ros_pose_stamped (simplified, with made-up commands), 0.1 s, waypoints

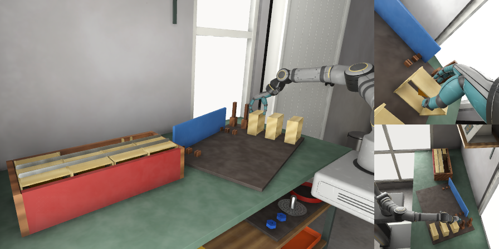R 636 -180 123, 1 0 -100, 96 26 1, 54, tips 13 6 105, 20 72 105, 5 72 105. Base. Camera -87 870 428, 74 -60 -30, -63 -78 2
pose: {position: {x: 0.6363, y: -0.1802, z: 0.1231}, orientation: {x: 0.606, y: 0.795, z: 0.004, w: 0.002}}
gripper: {position: 0.0536}
thumb: {thumb_x: 0.0130, thumb_y: 0.0061, thumb_z: 0.1048}
index: {index_x: 0.0197, index_y: 0.0723, index_z: 0.1053}
middle: {middle_x: 0.0051, middle_y: 0.0724, middle_z: 0.1052}
base: {forward: 0.0000, left: 0.0000, turn_left: 0.000}

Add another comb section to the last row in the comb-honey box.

pose: {position: {x: 0.6364, y: -0.1801, z: 0.1221}, orientation: {x: 0.608, y: 0.794, z: 0.004, w: 0.003}}
gripper: {position: 0.0520}
thumb: {thumb_x: 0.0131, thumb_y: 0.0080, thumb_z: 0.1048}
index: {index_x: 0.0197, index_y: 0.0699, index_z: 0.1053}
middle: {middle_x: 0.0050, middle_y: 0.0700, middle_z: 0.1053}
base: {forward: 0.0000, left: -0.0006, turn_left: 0.000}
